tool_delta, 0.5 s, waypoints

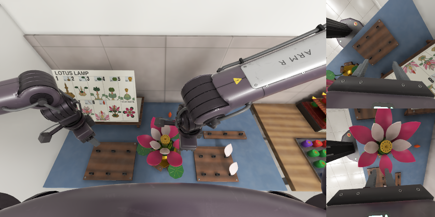R 76 470 185, 1 100 7, 4 -7 100, 24. L -296 509 218, 0 100 0, -68 0 73, 70. Base. Head 0 54. Camera 741, 0 81 58, 100 0 0

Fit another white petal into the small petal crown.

R358523556527500497500 L500500500 B500500500 E500500
